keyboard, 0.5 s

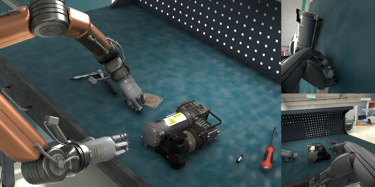R -23 697 866, 2 51 86, 98 -18 8, 81, tips 13 -10 103, 18 89 104, 3 90 105, -11 90 102. L 61 874 1263, 26 94 23, -64 -1 77, 11, tips 14 -23 90, 14 -56 92, 5 -37 62, -8 -34 56. Camera 874, 5 54 84, 100 -9 0

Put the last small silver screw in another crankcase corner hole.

L> f4 x6 thumb 1 -5 0 index 1 5 0
